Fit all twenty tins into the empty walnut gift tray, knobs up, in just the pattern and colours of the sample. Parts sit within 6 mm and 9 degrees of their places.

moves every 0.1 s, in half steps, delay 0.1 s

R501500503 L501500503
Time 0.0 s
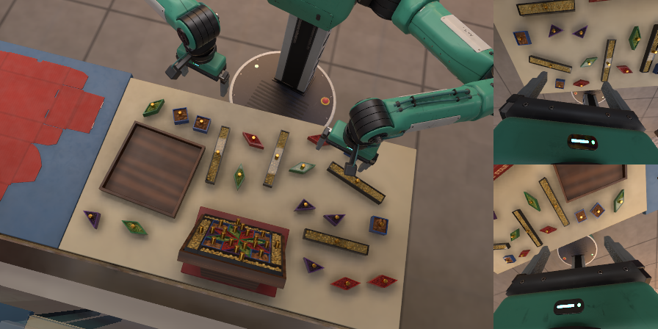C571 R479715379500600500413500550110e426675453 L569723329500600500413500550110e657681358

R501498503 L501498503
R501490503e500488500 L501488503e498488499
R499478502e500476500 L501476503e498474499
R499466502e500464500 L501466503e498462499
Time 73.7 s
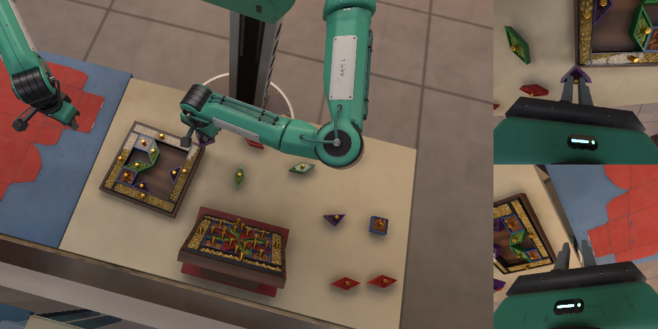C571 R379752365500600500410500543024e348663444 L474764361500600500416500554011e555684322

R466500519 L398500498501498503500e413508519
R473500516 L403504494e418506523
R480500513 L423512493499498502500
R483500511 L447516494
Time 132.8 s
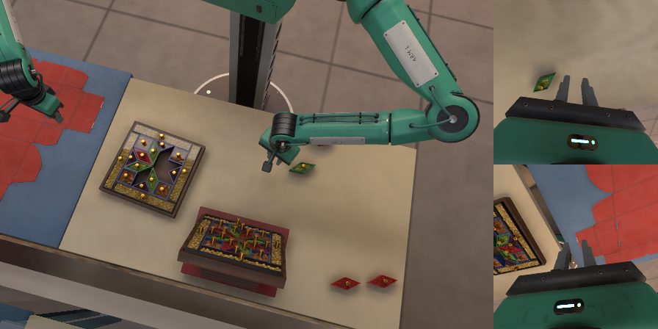C571 R369752370500600500410500543024e347662452 L532768345499600500422499562024e616674335

L608508497
L583520497
L556528499
L529520500
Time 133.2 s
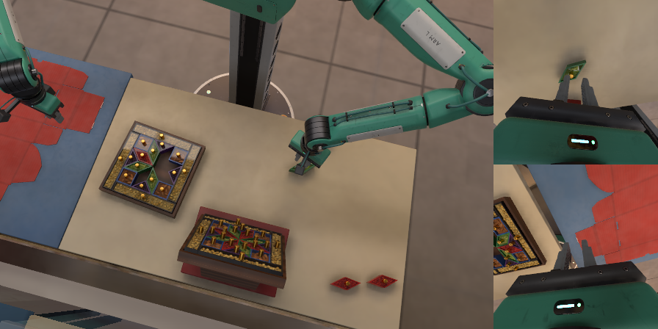C571 R369752370500600500410500543024e347662452 L556771344499600500422499562024e635669349

L510508499
hold
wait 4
L499500502
hold
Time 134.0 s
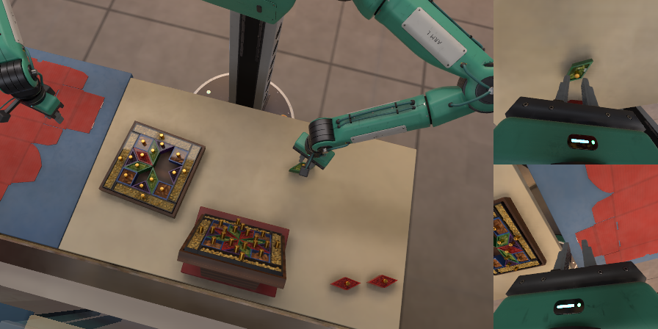C571 R369752370500600500410500543024e347662452 L558773344499600500422500562024e637669351

L499502502
hold
hold
L499514502
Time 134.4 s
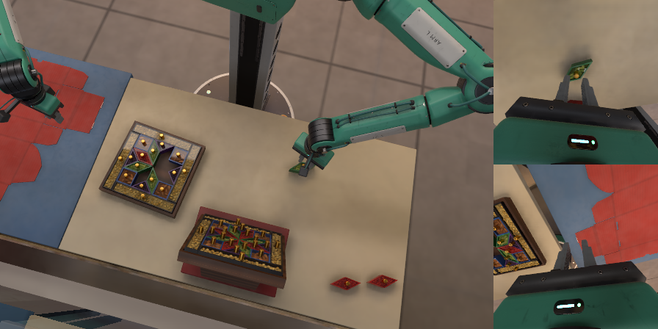C571 R369752370500600500410500543024e347662452 L558773344499600500422500562024e636669351

L496528502
L498532503
L499528502
L501518503
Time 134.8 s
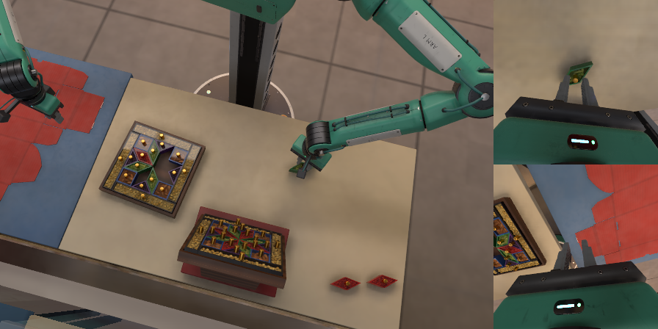C571 R369752370500600500410500543024e347662452 L557778344500600500421500562024e635671349

hold
hold
L502500501498500499476
hold
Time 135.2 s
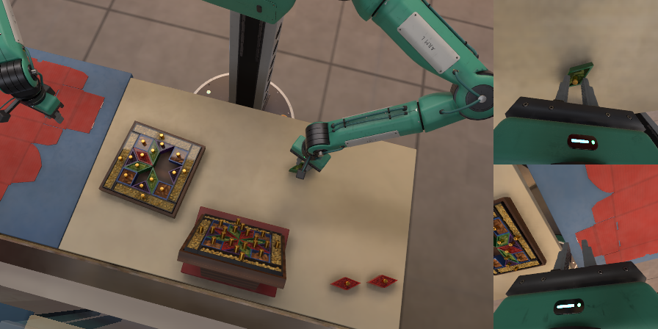C571 R369752370500600500410500543024e347662452 L557779344500600500422500562024e634672349

hold
hold
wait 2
L499474502
L494446501502500501500e510474507
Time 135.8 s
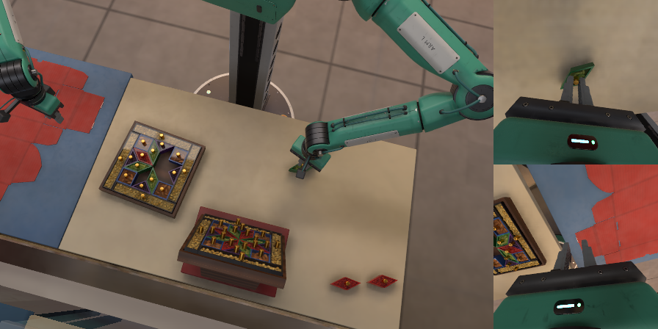C571 R369752370500600500410500543024e347662452 L557779344500600500422500562011e634672349

L473432501e497474493
L444432501500502500500e474482471
L418454501501504498500e444502447
L400480499501506498500e418518432
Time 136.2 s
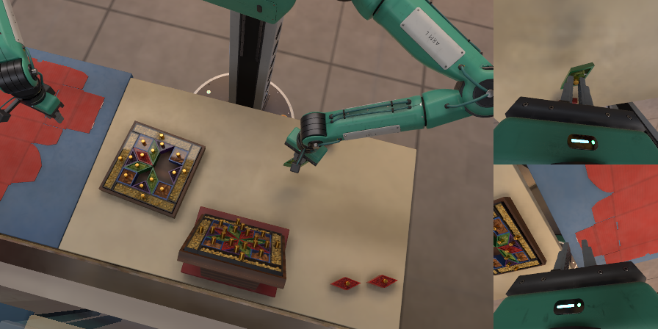C571 R369752370500600500410500543024e347662452 L549764344500600500422500563011e633667347

L392494501500506500500e405522430
L390498500499504502500e394520435
L389502501501504503500e394518442
L392502501501504503500
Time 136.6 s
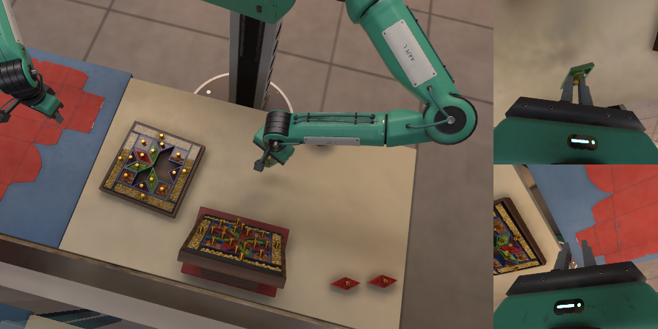C571 R369752370500600500410500543024e347662452 L525763344500600500425500566011e612672332

L392500501500504500500
L392500501500504500500
L392500501499506502500
L394502502e392512482
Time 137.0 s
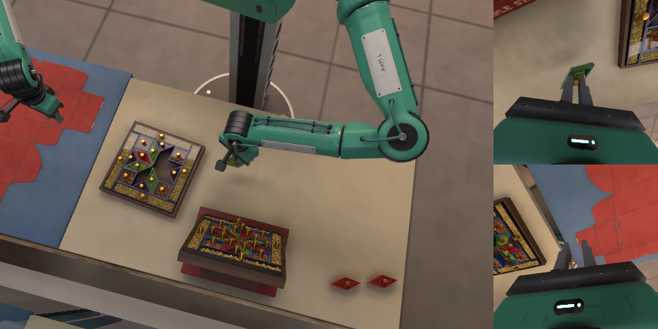C571 R369752370500600500410500543024e347662452 L501763343500600501427500568011e589676323

L392502501499504502500e391510488
L393500499499504502500e396508494
L393500499501506503500e399510501
L392500501e397510507
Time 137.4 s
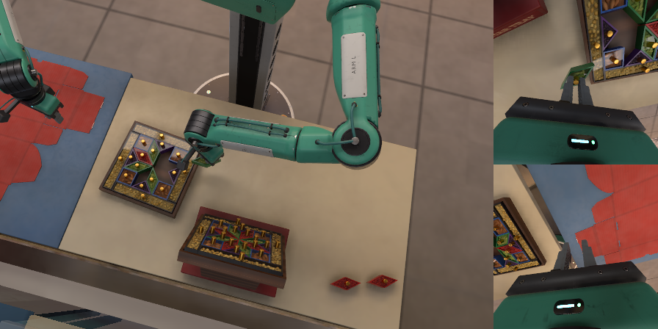C571 R368752370500600500410500543024e347662452 L477763343500600501429500570011e565679320

L396502501500504500500
L400504499499504502500
L421512501499504502500
L444518501
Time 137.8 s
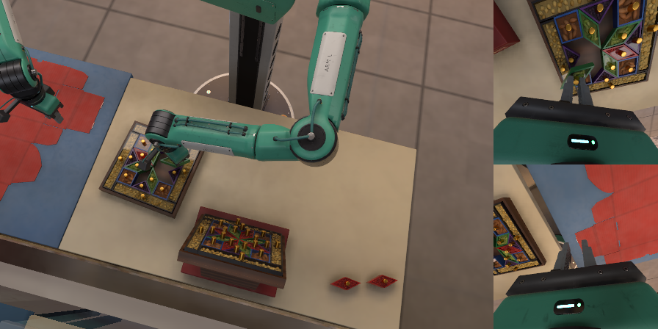C571 R368752370500600500410500543024e347662452 L454764343500600501431499573011e543682323

L471514500
hold
hold
hold
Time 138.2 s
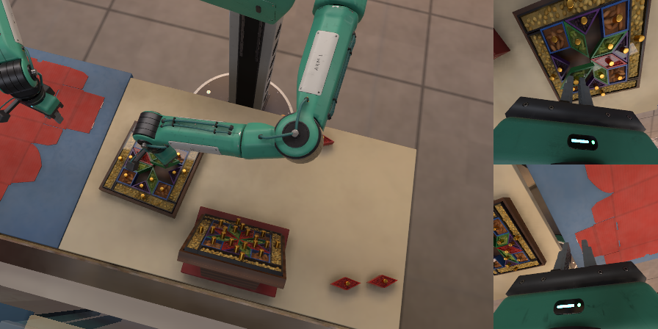C571 R368752370500600500410500543024e347662452 L448766343500600501432499573011e536684326

hold
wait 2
L504500501
hold
hold
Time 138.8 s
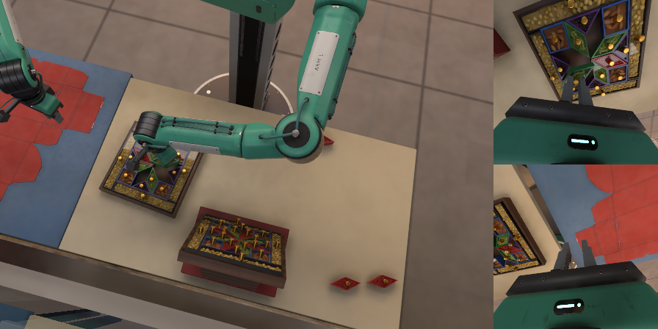C571 R368752370500600500410500543024e347662452 L448766343500600501432499573011e536684326

hold
L504514501
L504526501
L503530502e494510506
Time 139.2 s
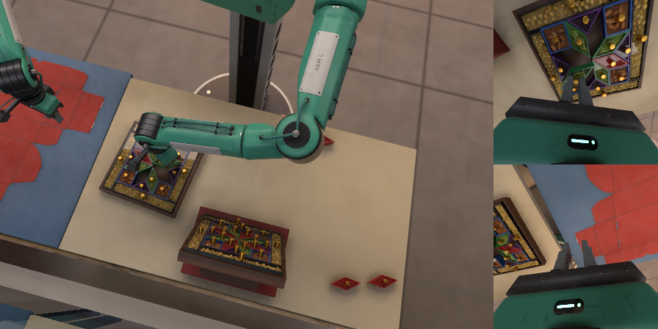C571 R368752370500600500410500543024e347662452 L448768343500600501432499573011e536685326

L503528502
L503530502
L506530502
L504524501
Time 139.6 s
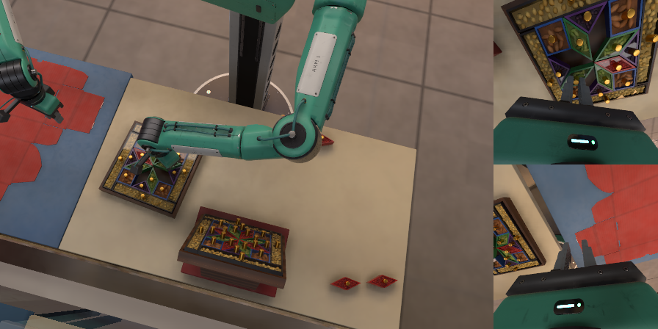C571 R368752370500600500410500543024e347662452 L449774343500600501432499573011e535688327

L504518501499498502500
L503510502
hold
L503502499
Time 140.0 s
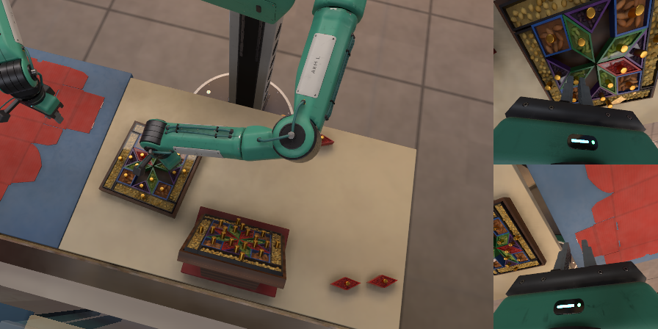C571 R368752370500600500410500543024e347662452 L449777343499600500431499573011e536690328

hold
L503502499500500500513
hold
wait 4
L508474503
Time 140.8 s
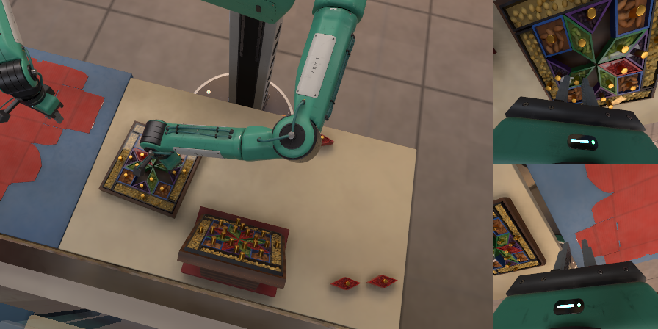C571 R368752370500600500410500543024e347662452 L449778343499600501431499573024e536690328

L520452506
L554458512498498499500e549470477
L588476519498496499500e571474475
L607490523500494500500e590486480
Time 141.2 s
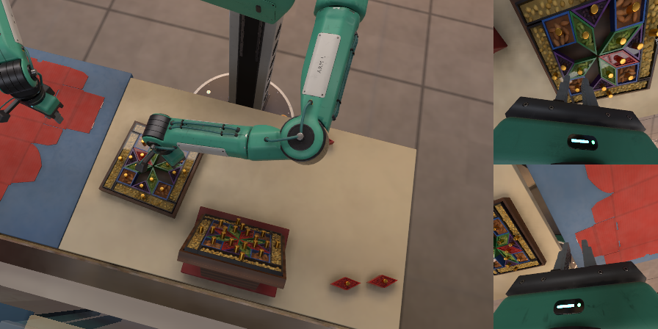C571 R368752370500600500410501543024e347662452 L454770344499600500431500572024e541686325

L612498523500494500500e595490486
L613502524501494498500e596492492
L611502525501494498500e596492496
L612504523501492498500e597492502
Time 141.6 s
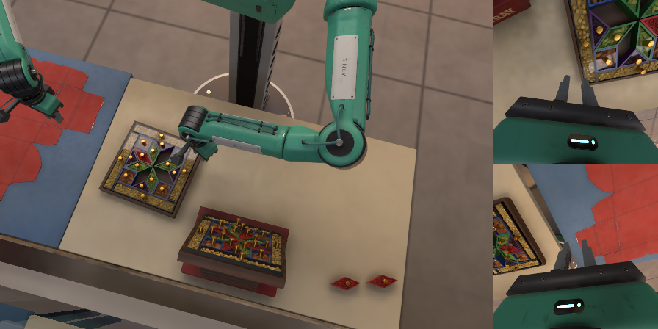C571 R369752370500600500410500543024e347662452 L478769349499600500428500569024e562683322

L612502523500492500500e600490508
L612502523500494500500e601488514
L612502523501494498500
L609502524501494498500
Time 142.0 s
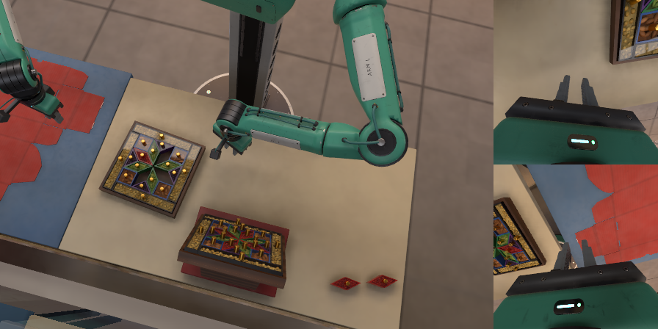C571 R369752370500600500410500543024e347662452 L502769354499600500424500565024e584681323

L611502525500494500500
L611504525500494500500e607480541
L609502524501494498500e603474546
L610502522501494498500e606472558
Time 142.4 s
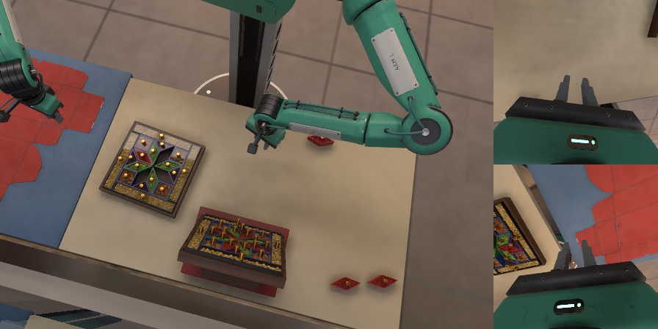C571 R369752370500600500410500543024e347662452 L526769359499600500421499562024e607678331

L609502524500494500500e605472569
L611502525498494499500e606468579
L611502525499494497500e600464588
L609504524501494498500e598464603
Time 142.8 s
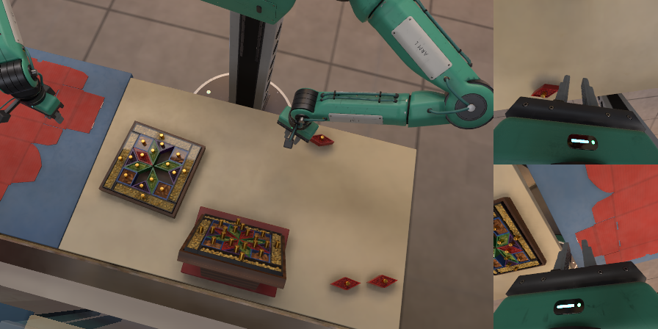C571 R369752370500600500410500543024e347662452 L550769363499600500419500558024e631672346

L603508522500494500500e588468610
L583520519
L556528513500498500500
L527520506
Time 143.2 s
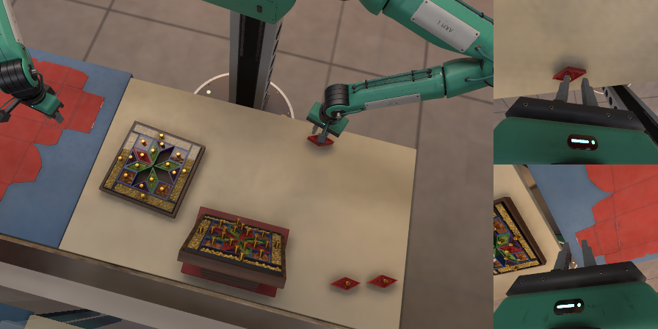C571 R369752370500600500410500543024e347662452 L569770368500600500416500555024e649665367

L509508501
hold
hold
hold
hold
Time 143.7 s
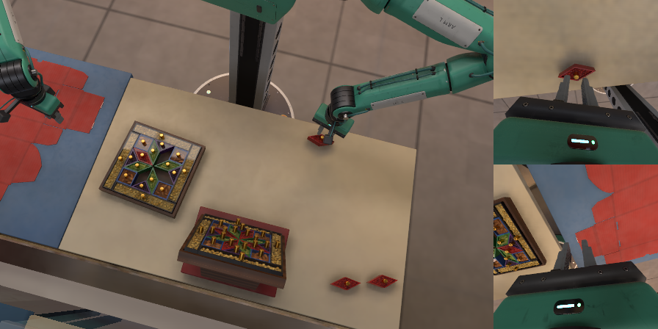C571 R369752370500600500410500543024e347662452 L575773368500600500416500554024e651664370

L499502502
L498502503
hold
hold
hold
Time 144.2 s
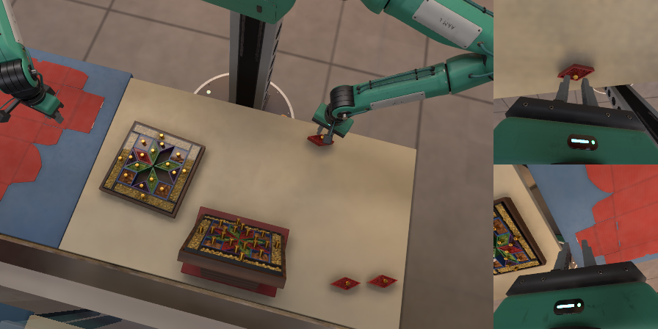C571 R369752370500600500410500543024e347662452 L574773369500600500416500554024e650665369

L502514501
L502524504498498499500
L502528504
L501526503500500500500
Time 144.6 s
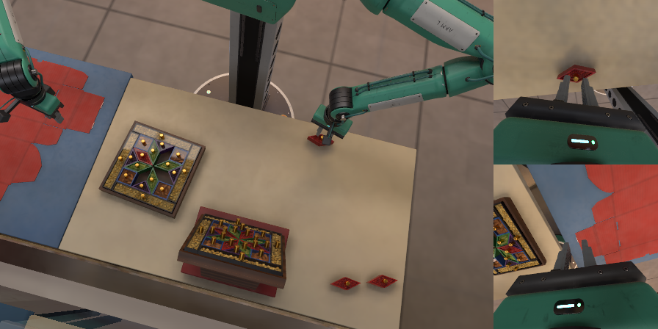C571 R369752370500600500410500543024e347662452 L575776369500600500416500554024e649666368

L501518503
hold
hold
hold
L500502500500500500476
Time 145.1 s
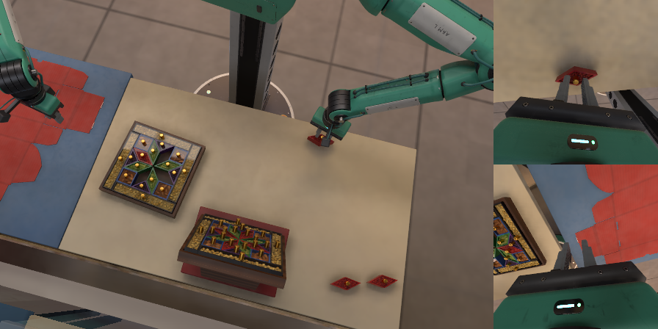C571 R369752370500600500410500543024e347662452 L575779369500600500416500554024e648668366

hold
hold
hold
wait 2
L501474503
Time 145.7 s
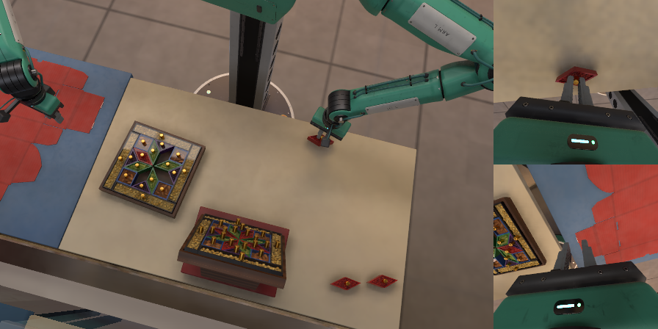C571 R369752370500600500410500543024e347662452 L575779369500600500416500554011e648668366

L494444501
L472430496500504500500
L447432486500508500500
L421456479500510500500
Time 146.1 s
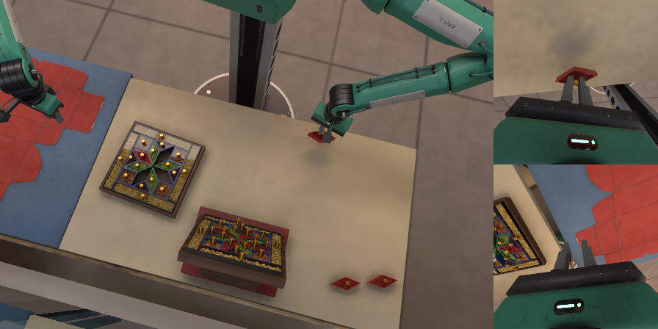C571 R369752370500600500410500543024e347662452 L572769368500600500416500555011e650664369

L402480474500512500500e424528397
L392496472500512500500e404534387
L392500472500512500500e397534399
L394502476500514500500e395530412
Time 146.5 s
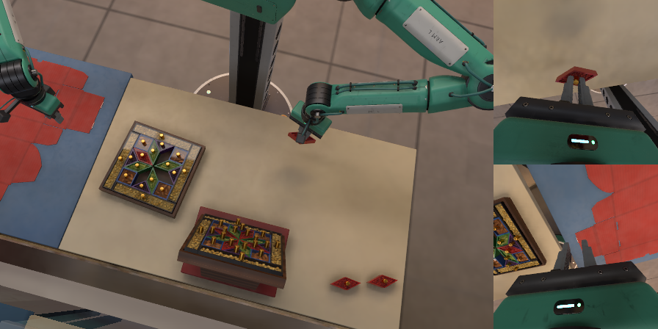C571 R369752370500600500410500543024e347662452 L552762363500600500421500562011e636670350

L395500474499514502500e395522424
L393500473499512502500
L393500473500512500500
L395500474500514500500
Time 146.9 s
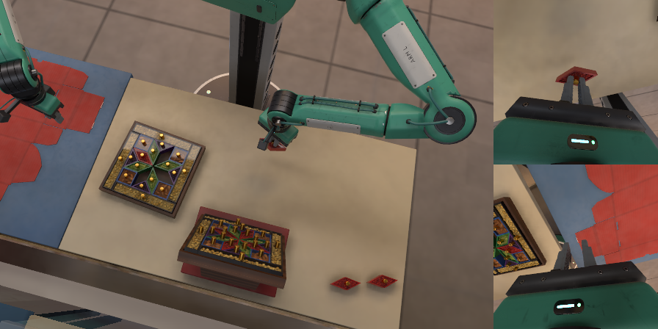C571 R369752370500600500410500543024e347662452 L529762357501600500428500569011e612676333

L395500474499514502500e398506459
L396500472499514502500e398502466
L396502472502514501500e397506475
L395502474502512501500e402506481
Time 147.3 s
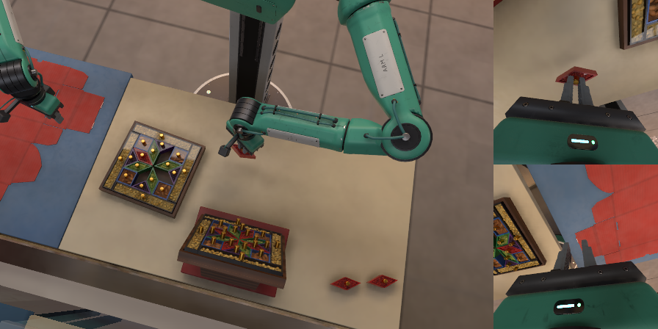C571 R369752370500600500410500543024e347662452 L505762351501600500436501577011e589678324

L395500474499512502500e403504487
L396500472499514502500e402504493
L396500472499514502500e403504498
L396500472499512502500e405500502
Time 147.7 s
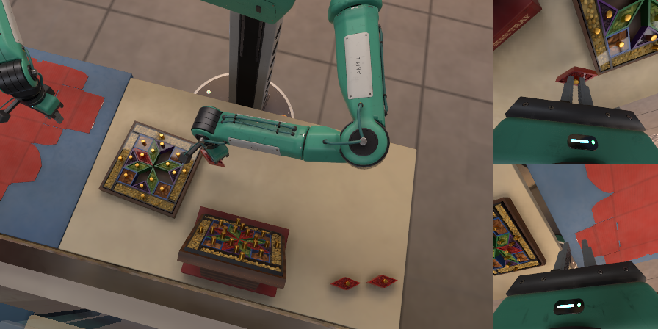C571 R368752370500600500410500543024e347662452 L482763344501600501444500583011e567679321

L396500472499512502500
L398500474499514502500
L403504477499514502500
L422514480499510502500
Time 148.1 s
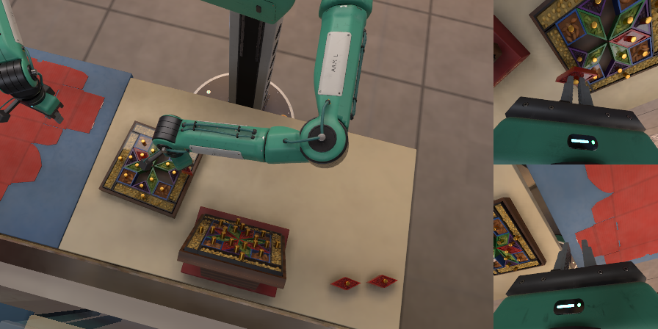C571 R368752370500600500410500543024e347662452 L461763339501600500451500587011e546680322

L447520486499506502500
L474514492
L495506497
hold
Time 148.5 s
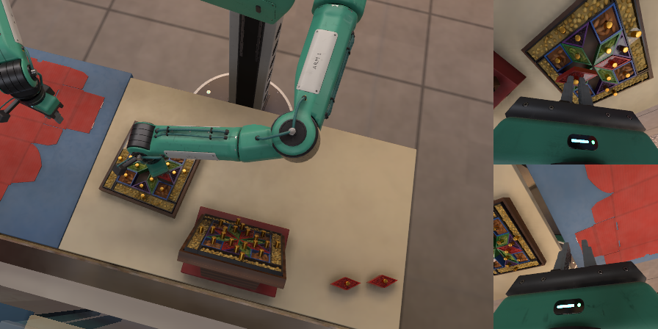C571 R368752370500600500410500543024e347662452 L445765335500600500457500590011e534683326

hold
hold
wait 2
L506500502
hold
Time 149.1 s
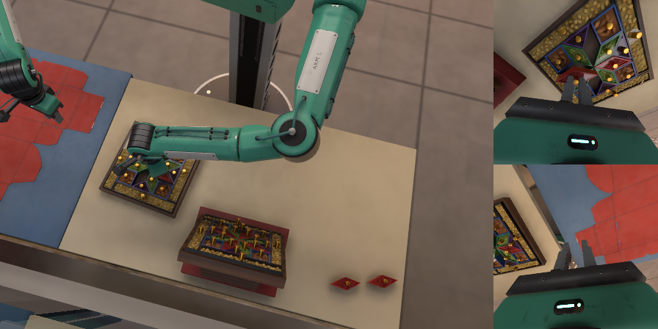C571 R368752370500600500410500543024e347662452 L445766335500600500457500590011e534683326

hold
hold
L502514501
L503526499499502502500
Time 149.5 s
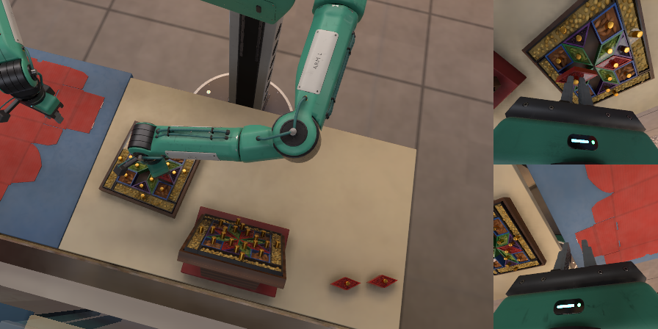C571 R368752370500600500410500543024e347662452 L445766335500600500457500590011e534683326

L504532501
L504530501e492508504
L502530501
L502528501
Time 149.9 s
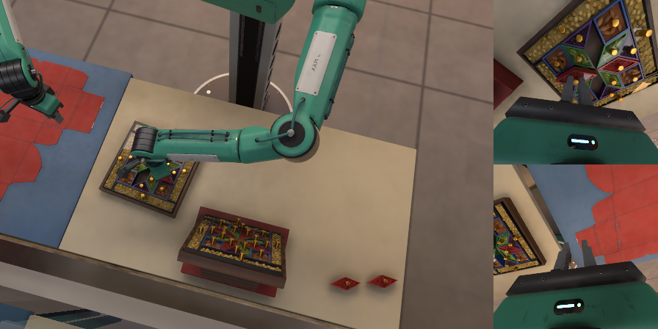C571 R368752370500600500410500543024e347662452 L446772335500600500458500591011e534686327

L504526501
L503518499
L502508501
hold
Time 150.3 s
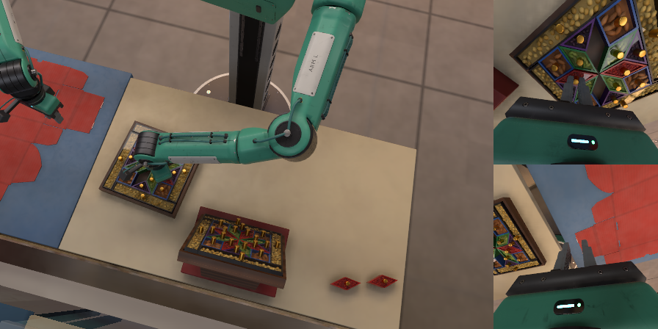C571 R368752370500600500410500543024e347662452 L446777335499600500458500591011e533689328

hold
L504502501500498500513
hold
hold
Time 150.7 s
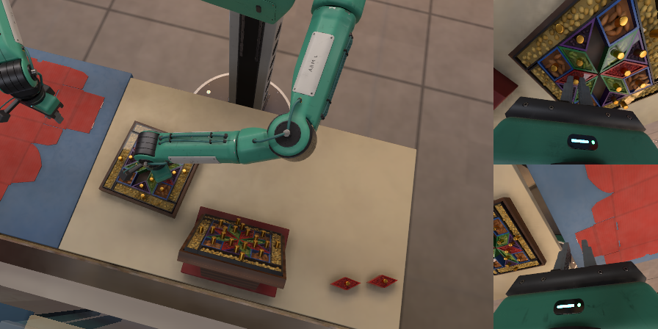C571 R368752370500600500410500543024e347662452 L446777335499600499457500590021e533689328

L502500501
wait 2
L506476502
L516454501
L549456499
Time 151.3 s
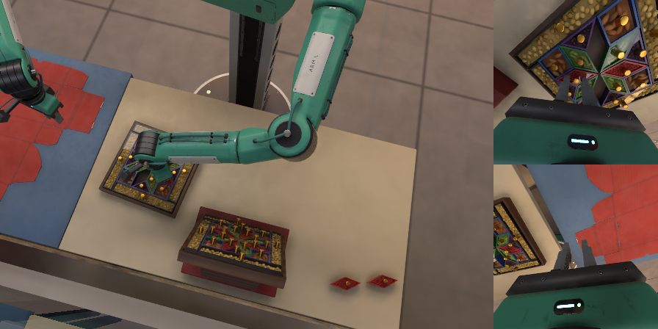C571 R368752370500600500410500543024e347662452 L446775335500600500457500590024e534688328

L586474497e576470471
L604488492e591474474
L608496489
L609502488
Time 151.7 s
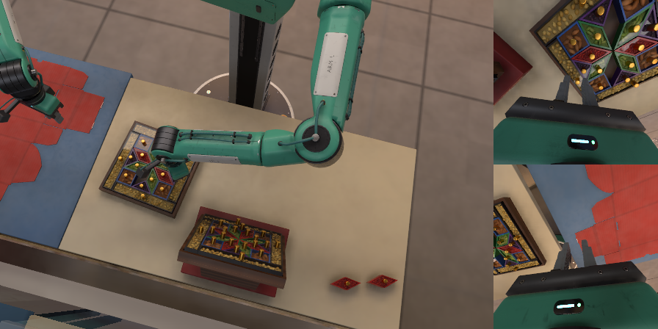C571 R369752370500600500410500543024e347662452 L461768333499600499457500590024e549682322

L608502485
L609502480501498498500e599480498
L605502475
L602500472
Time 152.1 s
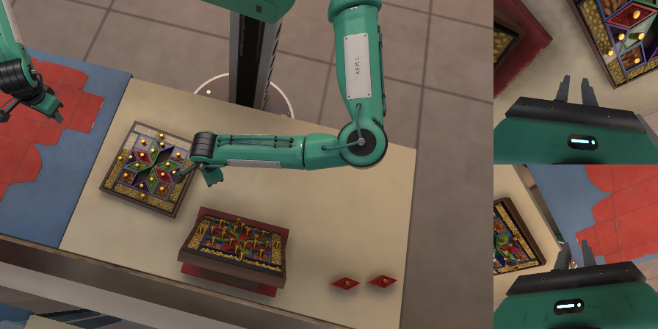C571 R368752370500600500410500543024e347662452 L485768330499600500457500590024e571679321

L604502470500498500500
L602502464e591478519
L602502462e584476522
L598500457e577478524
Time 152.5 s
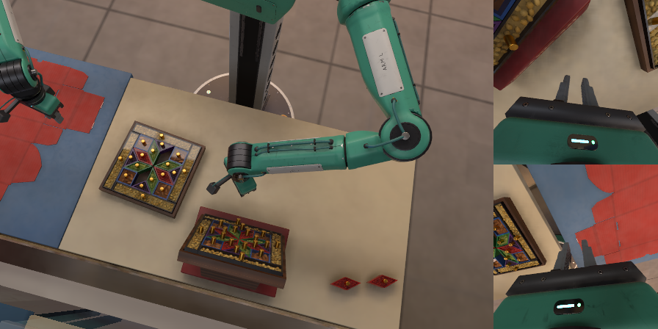C571 R369752370500600500410500543024e347662452 L507768322499600499455500590024e592675324

L597502454501498498500
L593502449
L593500446
L591500442e552484527
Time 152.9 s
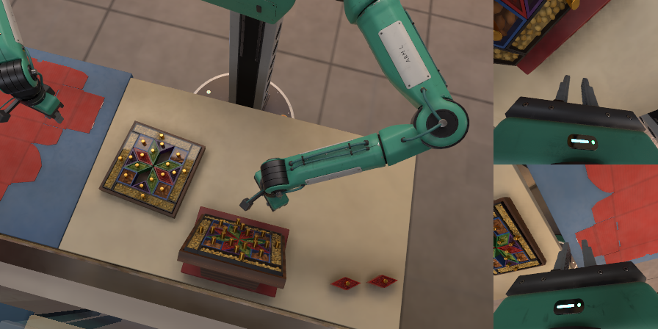C571 R369752370500600500410500543024e347662452 L528768312500600500455500589024e609671330

L588500438500498500500e542482523
L582502437e535486520
L581500431
L578500429
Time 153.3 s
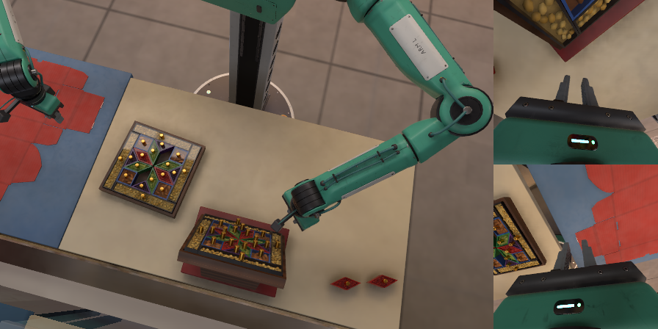C571 R369752370500600500410500543024e347662452 L547768298500600500454500589024e619668336

L576500428498498499500
L574500424
L570500422e495502497
L566502421500498500500e485504490
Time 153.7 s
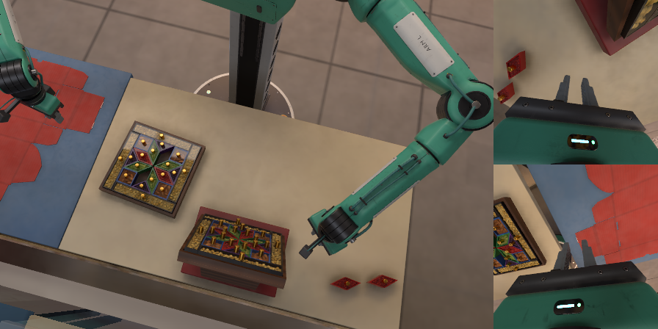C571 R369752370500600500410500543024e347662452 L564768281500600500453500588024e622668338

L561502418e475506484
L559502417
L554504421
L543516438
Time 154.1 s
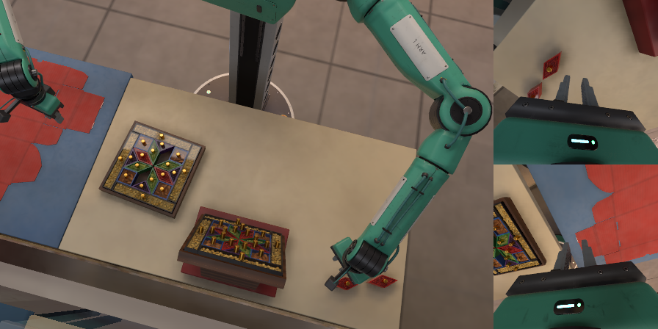C571 R369752370500600500410500543024e347662452 L578768263500600500453499588024e618670335

L527526458
L513520480
hold
hold
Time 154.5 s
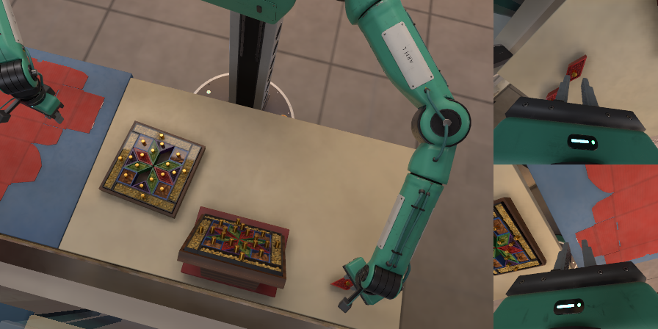C571 R369752370500600500410500543024e347662452 L584772253500600501453499588024e610675332

hold
hold
hold
L497502501
L497500501
